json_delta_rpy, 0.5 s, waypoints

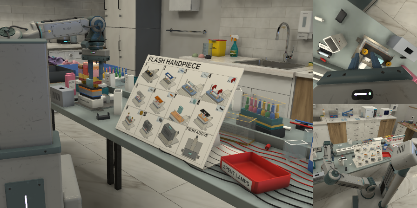R 475 -274 145, 0 1 -100, 56 83 1, 34. Base. Camera -893 -50 384, 91 -34 -25, -34 -94 2

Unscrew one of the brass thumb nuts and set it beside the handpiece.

{"arm": {"position": {"x": -2.0, "y": 0.9, "z": -21.2}, "rotation": {"roll": -0.1, "pitch": 0.0, "yaw": 0.1}}}
